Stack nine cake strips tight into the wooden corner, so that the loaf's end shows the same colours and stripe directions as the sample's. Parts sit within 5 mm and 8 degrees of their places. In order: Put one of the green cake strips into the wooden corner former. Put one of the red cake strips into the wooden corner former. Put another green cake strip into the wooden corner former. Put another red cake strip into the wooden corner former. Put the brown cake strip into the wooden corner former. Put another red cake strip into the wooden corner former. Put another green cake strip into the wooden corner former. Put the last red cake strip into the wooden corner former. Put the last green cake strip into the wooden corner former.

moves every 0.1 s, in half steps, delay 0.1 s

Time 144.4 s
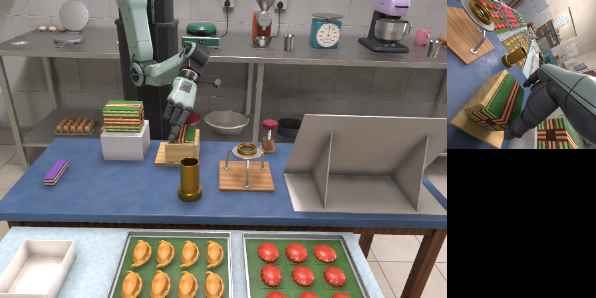C528 R467625517464593487502487401080t520488647i519619650m508554577r487552569e426607611

R500486520t501509502
R498474520498500500500t501505501
R495466515493498496500t500496500i501503499m500499503r500498503
R494464509487498491500t499493499i501505499m500498507r500498506
R493472505480494488500t499493498m500498509r500499506
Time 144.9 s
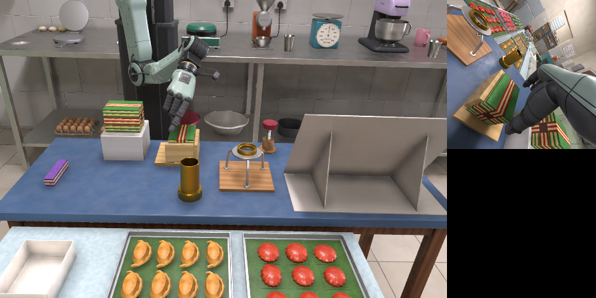C528 R466618521468593481502481402077t520491649i519620650m508553581r487550572e423608614

R493480503474492485500i500505498m500500507r500499506
R496484507471490480500m500500505r500499505
R501484516470490478500t500499500
R510486533473492480500i500501500
R523488547480496488500
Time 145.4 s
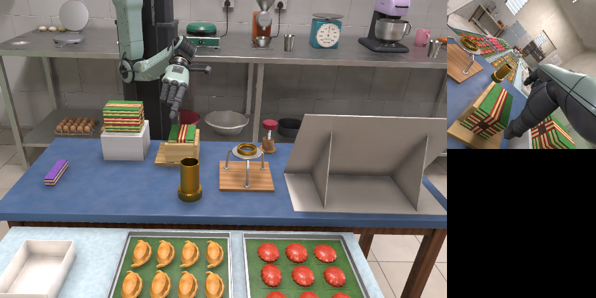C528 R467612524487589456505456410083t520487647i520625648m508552589r487549579e408608628

R534496554493504505500
R541504553504512521500
R538508546513516529500
R532508543519516530500
R526504542517514528500
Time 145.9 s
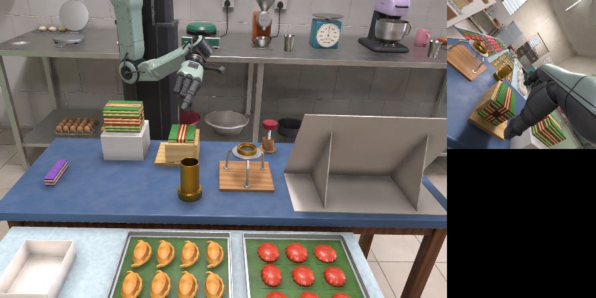C528 R475613538468586460503459409083t520487647i520625648m508552589r487549579e416608622

R521498539514512523500
R517494536511510516500
R514492531506506511500
R508496520
hold
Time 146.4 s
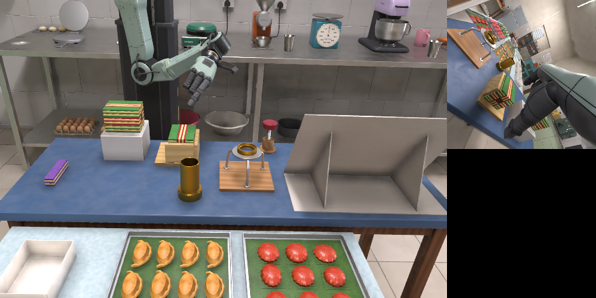C528 R479611547454583468502465406083t520487647i520625648m508552589r487549579e426608619

R498500500502502500500
hold
hold
hold
hold
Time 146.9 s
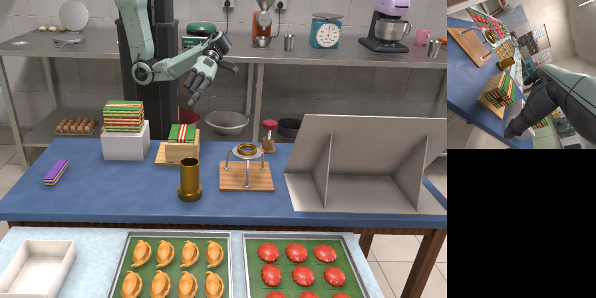C528 R479611547454583469501466406083t520487647i520625648m508552589r487549579e427607619

hold
hold
hold
hold
hold
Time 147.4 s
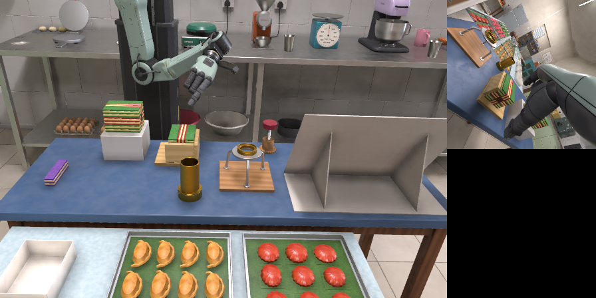C528 R479611547454583469501466406083t520487647i520625648m508552589r487549579e427607619

hold
hold
hold
hold
hold
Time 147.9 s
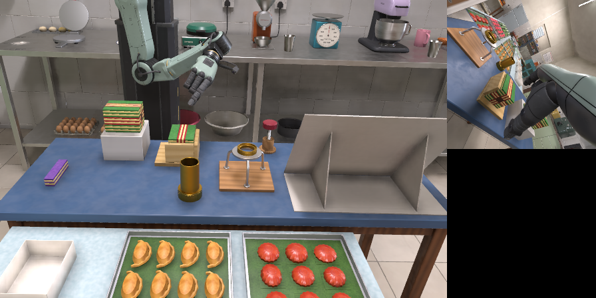C528 R479611547454583469501466406083t520487647i520625648m508552589r487549579e427607619

done
